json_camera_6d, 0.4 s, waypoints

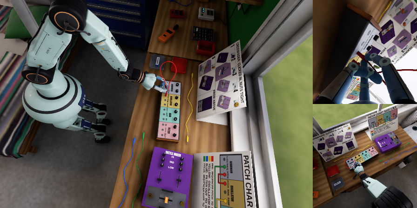R 53 -92 919, 84 32 44, 53 -31 -79, 15, tips 0 28 102, 8 3 147, -9 3 147. Base. Camera 1759, 6 -42 -90
{"arm": {"position": [0.053, -0.092, 0.919], "rotation": [0.110, -0.895, 0.431, 0.533, -0.313, -0.786], "gripper": 0.015, "thumb": [0.000, 0.028, 0.102], "index": [0.008, 0.003, 0.147], "middle": [-0.009, 0.003, 0.147]}, "base": [0.000, 0.000, 0.000]}

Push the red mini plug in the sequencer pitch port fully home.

{"arm": {"position": [0.051, -0.088, 0.928], "rotation": [0.109, -0.894, 0.434, 0.538, -0.314, -0.782], "gripper": 0.019, "thumb": [0.000, 0.028, 0.101], "index": [-0.012, -0.004, 0.135], "middle": [0.011, -0.003, 0.135]}, "base": [0.000, 0.000, 0.000]}
